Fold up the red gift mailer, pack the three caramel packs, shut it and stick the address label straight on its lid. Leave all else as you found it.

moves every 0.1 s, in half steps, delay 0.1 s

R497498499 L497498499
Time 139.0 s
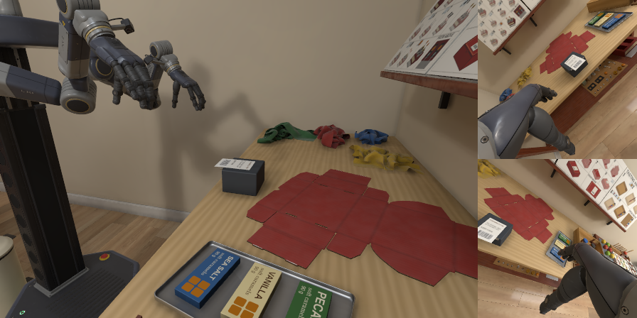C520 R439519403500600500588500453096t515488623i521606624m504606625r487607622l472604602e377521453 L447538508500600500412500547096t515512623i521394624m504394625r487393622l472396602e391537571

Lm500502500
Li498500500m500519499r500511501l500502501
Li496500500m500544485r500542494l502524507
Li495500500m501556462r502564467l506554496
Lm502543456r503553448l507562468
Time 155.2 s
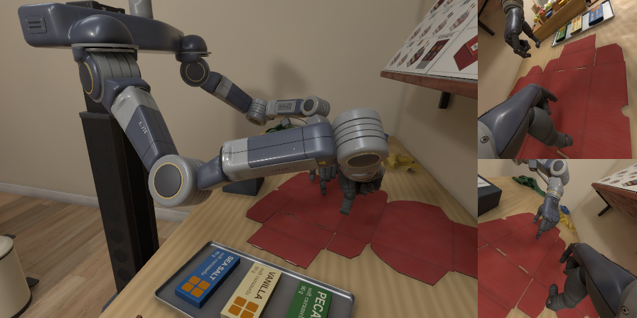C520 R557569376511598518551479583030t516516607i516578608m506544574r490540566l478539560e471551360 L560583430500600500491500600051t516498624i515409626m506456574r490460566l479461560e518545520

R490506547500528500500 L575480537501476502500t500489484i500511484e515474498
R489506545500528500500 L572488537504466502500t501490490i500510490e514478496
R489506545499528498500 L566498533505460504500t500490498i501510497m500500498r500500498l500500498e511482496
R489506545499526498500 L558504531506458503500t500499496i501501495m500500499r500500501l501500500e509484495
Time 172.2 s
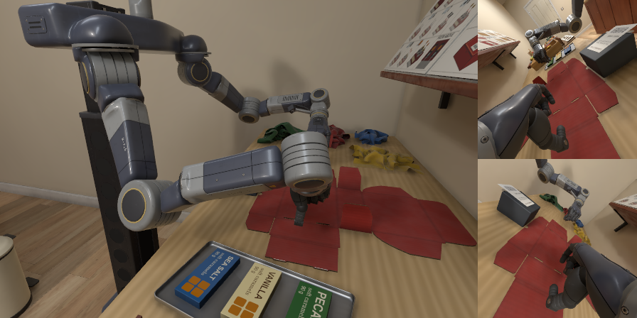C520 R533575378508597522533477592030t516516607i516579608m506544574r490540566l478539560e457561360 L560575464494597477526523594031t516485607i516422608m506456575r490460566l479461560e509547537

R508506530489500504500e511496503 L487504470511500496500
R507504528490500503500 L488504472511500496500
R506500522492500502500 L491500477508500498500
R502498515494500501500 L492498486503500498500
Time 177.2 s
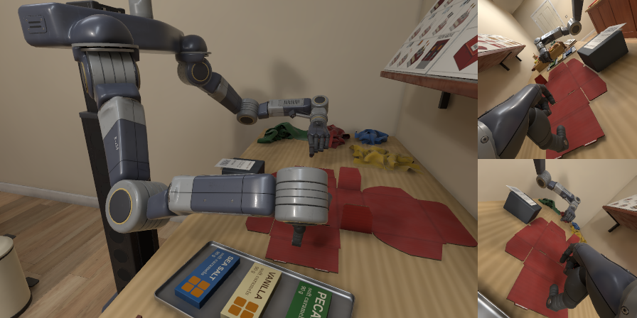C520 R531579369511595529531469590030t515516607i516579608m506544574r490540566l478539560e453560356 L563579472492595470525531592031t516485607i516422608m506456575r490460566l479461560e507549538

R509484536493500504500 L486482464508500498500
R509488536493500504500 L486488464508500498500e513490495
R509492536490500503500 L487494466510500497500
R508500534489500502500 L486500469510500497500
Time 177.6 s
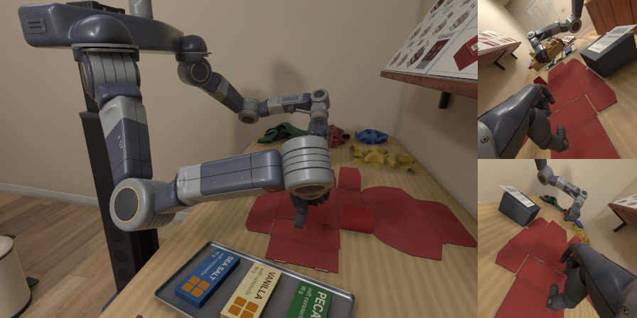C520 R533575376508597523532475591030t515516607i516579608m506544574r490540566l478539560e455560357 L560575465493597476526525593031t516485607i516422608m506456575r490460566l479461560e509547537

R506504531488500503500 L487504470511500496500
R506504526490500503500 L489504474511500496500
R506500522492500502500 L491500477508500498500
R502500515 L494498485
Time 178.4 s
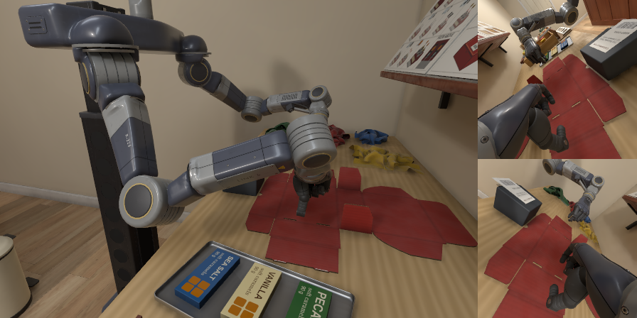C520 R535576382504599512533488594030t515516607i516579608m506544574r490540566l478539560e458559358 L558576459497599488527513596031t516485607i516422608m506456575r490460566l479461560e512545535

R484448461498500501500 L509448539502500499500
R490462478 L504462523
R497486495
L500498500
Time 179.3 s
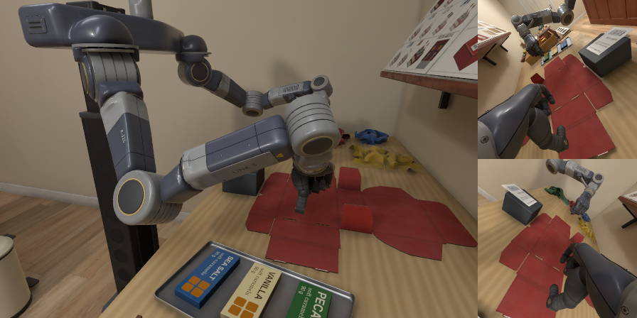C520 R532569374504599510533490594030t515516607i516579608m506544574r490540566l478539560e458555354 L561568467497599490527511596031t516485607i516422608m506456575r490460566l479461560e513540539

hold
hold
R483508452510500497500 L512510544490500503500
R471524410517500493500 L523528584482500506500
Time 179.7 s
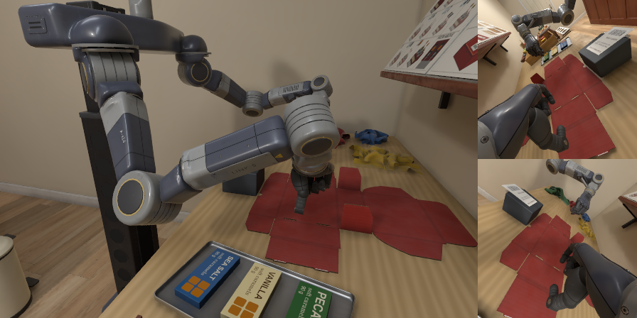C520 R532569373504599510532489594030t515516607i516579608m506544574r490540566l478539560e458555354 L561569468497599489527512596031t516485607i516422608m506456575r490460566l479461560e513540539

R476558426515500494500e472506491 L519560568486500504500
R486584464e479512503 L506582531494500501500
R494560485502500499500 L502558511
R497520495 L499520503500500500500
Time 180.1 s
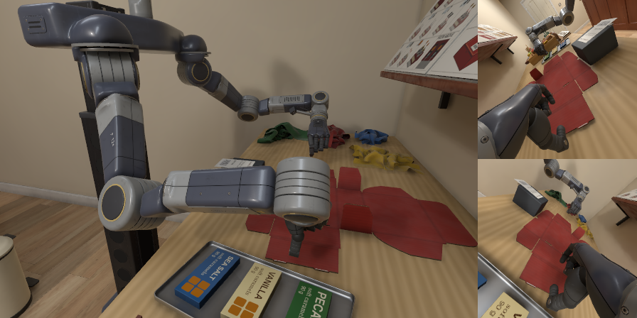C520 R527582360507598519532479592030t515516607i516579608m506544574r490540566l478539560e452557352 L565582480494598480526521594031t516485607i516422608m506456575r490460566l479461560e508546540

hold
hold
hold
hold
R501530502 L500528500
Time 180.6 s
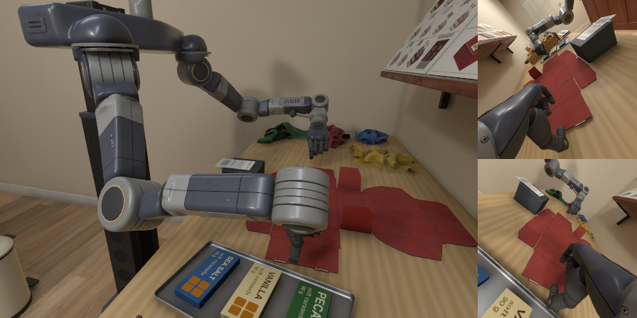C520 R527583359507598519532479592030t515516607i516579608m506544574r490540566l478539560e452558353 L565583480494598480526521594031t516485607i516422608m506456575r490460566l479461560e507547540

R502556503 L500554500e498510492
R500548504501500502500 L499546498
R500524504 L496524498
R501522509 L496512493
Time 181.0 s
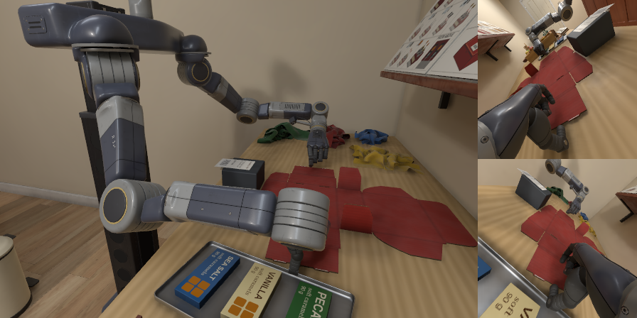C520 R528590359507598519532480592030t516516607i516579608m506544574r490540566l478539560e452559354 L565591480494598480526521594031t516485607i516422608m506456575r490460566l479461560e507548539

R502522515 L497504488
R503520517 L498500485
R503518517t501500500 L496500486
R500512512514498496500 L496496493493500500500
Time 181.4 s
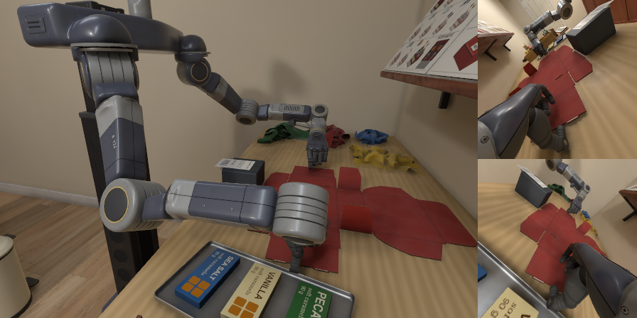C520 R529591361507598517533482593031t515515607i516579608m506544574r490540566l478539560e452560355 L565593478494598480526521594031t516484607i516422608m506456575r490460566l479461560e507549538

R497502502519500493500 L497490499485500502500
R495492496519500493500t501500500 L498486501484500505500
R496488498518500494500t501499500 L498484501487500505500
R497480499511500496500 L497480499490500503500
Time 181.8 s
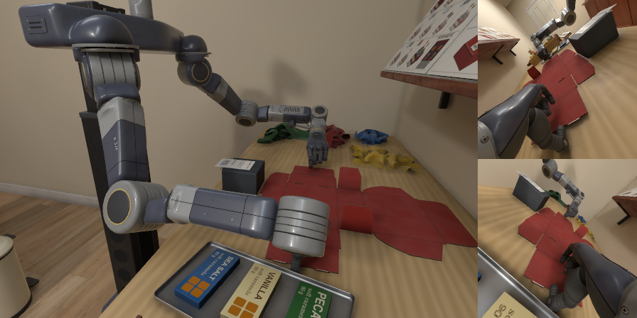C520 R529592363509596526531472591030t516516607i516579608m506544574r490540566l478539560e452560356 L564591477493596472525529592031t516485607i516422608m506456575r490460566l479461560e506550538

R497474502508500498500 L496476498494500501500
R499468505 L495470496
R502464511 L495464491
R504462519498500501500t499500500 L494464485502500499500
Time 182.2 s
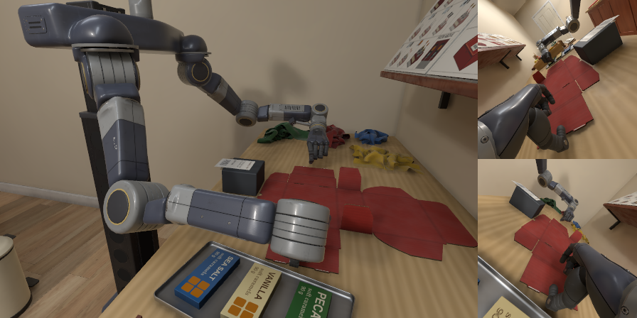C520 R529586363511594532531466589031t516515607i516579608m506544574r490540566l478539560e452560356 L564586476491594467525534591031t516485607i516422608m506456575r490460566l479461560e506550538

R505466525496500500500 L490466478504500500500
R507470528494500501500 L488470472506500499500e508488502
R507474533493500504500 L489474469508500498500
R508480534492500502500 L488478468508500498500
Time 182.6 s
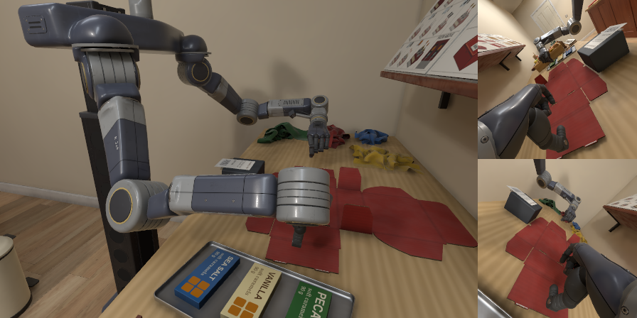C520 R531579368510595529531469590031t516515607i516579608m506544574r490540566l478539560e454560356 L563579471492595470525531592031t516485607i516422608m506456575r490460566l479461560e507549538

R508484534492500502500e509496499 L486484464508500498500
R509488536492500502500 L486488464508500498500
R509492536492500502500 L486492464508500498500
R508500534490500503500 L487498466510500497500
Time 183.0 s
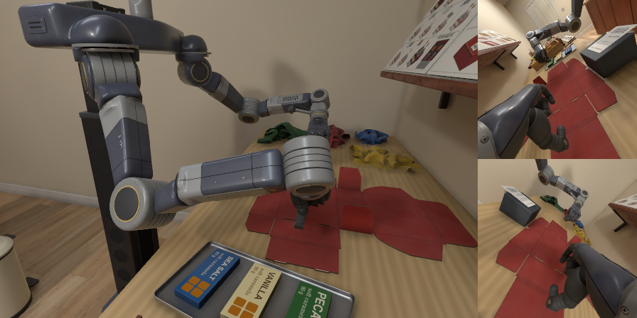C520 R533575376508597523532476592031t516515607i516579608m506544574r490540566l478539560e455559356 L560575464493597477526524594031t516485607i516422608m506456575r490460566l479461560e509547537

R506504531489500504500 L487504470511500496500
R507504528490500503500 L489504474511500496500
R507500524492500502500 L491500477510500497500
R502498515494500501500 L495498487e508490498
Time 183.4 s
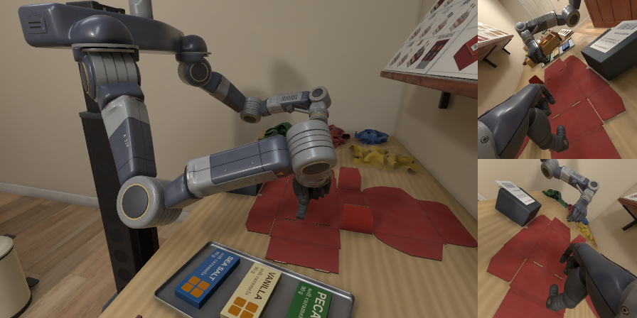C520 R535576382505599515532484593031t516515607i516579608m506544574r490540566l478539560e458559358 L558576457496599485526516595031t516485607i516422608m506456575r490460566l479461560e512546535

R498498501 L497500499
R490500476496500500500 L505500525503500498500
R483496452494500501500 L512496549506500499500
R482470450 L513470550
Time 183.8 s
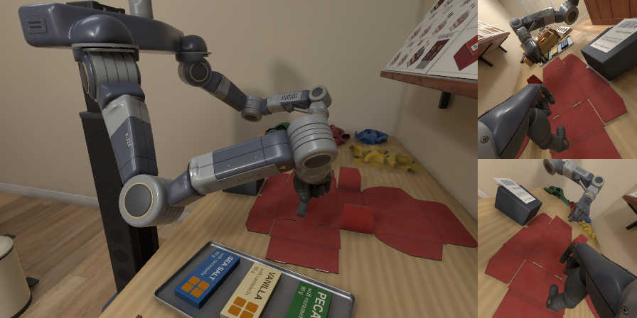C520 R535576382504599511532488594031t516515607i516579608m506544574r490540566l478539560e458559358 L558576458497599488526512596031t516485607i516422608m506456575r490460566l479461560e512545535

R485448462498500501500 L510448538502500499500
R491462480 L503462521
L500486507
R498498501
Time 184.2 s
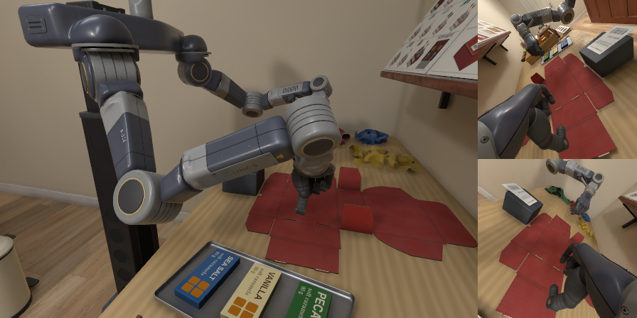C520 R532569373504599509533490594031t516515607i516579608m506544574r490540566l478539560e459555354 L561569466498599490526510596031t516485607i516422608m506456575r490460566l479461560e513541539

hold
R496502493502500499500 L500502507498500501500
R484510453510500497500 L512510544490500503500e487502514
R472524417518500494500 L523524579483500503500e478510522
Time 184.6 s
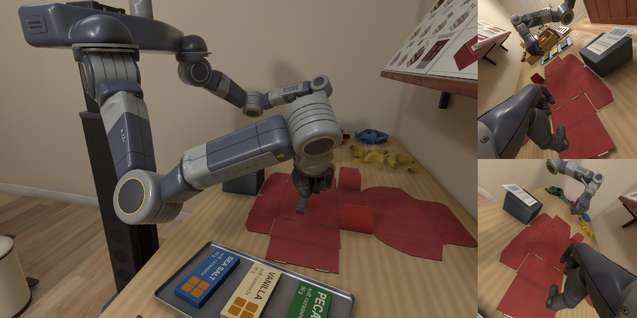C520 R532569373504599510533489594031t516515607i516579608m506544574r490540566l478539560e458555353 L561569467497599490526511596031t516485607i516422608m506456575r490460566l479461560e513541539

R476558431513500495500 L518558566486500504500e478522510
R486584464506500499500 L507582533492500502500
R495558487502500499500 L503558512
R499520498 L499520503
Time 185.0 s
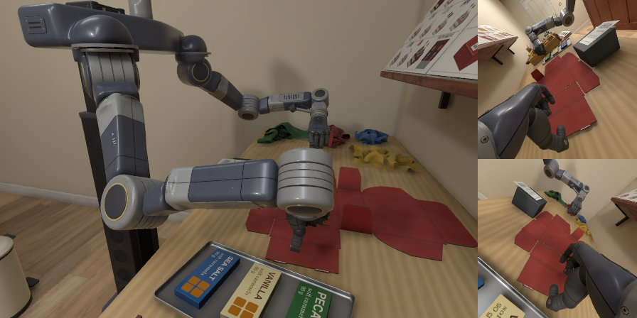C520 R528581359506598519532480592031t516515607i516579608m506544574r490540566l478539560e453557353 L565580479495598480526521594031t516485607i516422608m506456575r490460566l479461560e508545541

R498500501
hold
hold
hold
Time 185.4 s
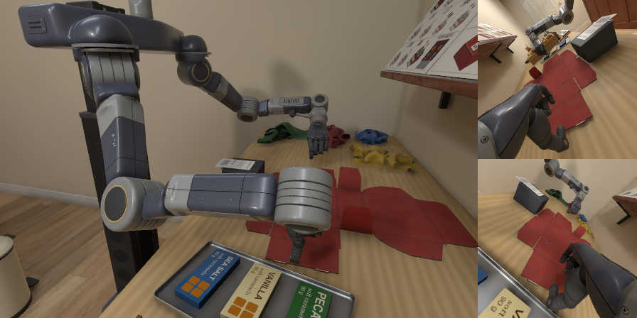C520 R528583359507598519532479592031t516515607i516579608m506544574r490540566l478539560e453558353 L565583480495598480526521594031t516485607i516422608m506456575r490460566l479461560e507546541

hold
R500498500
hold
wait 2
R523506496500502500500 L500500504
